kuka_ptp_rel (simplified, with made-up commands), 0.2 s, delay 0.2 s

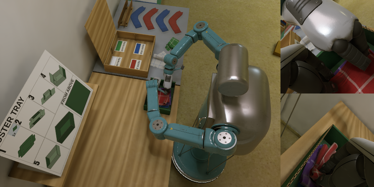R joints 84 61 -97 121 97 -45 -42, 377 -164 50, 0 0 -100, -1 100 0, 0, tips 15 36 125, 21 49 125, 8 50 126. L joints 81 -1 -89 74 83 -49 -19, 450 -163 49, 0 -2 -100, -1 100 -2, 0, tips 15 -36 124, 22 -50 126, 4 -51 125. Torso joints 253. Base. Camera 360 612 1256, 13 -50 -85, -97 -25 0

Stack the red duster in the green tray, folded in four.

R: PTP_REL {A1 -0.30, A2 0.05, A3 -0.08, A4 -0.21, A5 -0.04, A6 0.19, A7 -0.36}
L: PTP_REL {A1 -0.25, A2 -0.24, A3 -0.03, A4 -0.52, A5 0.01, A6 0.13, A7 -0.36}
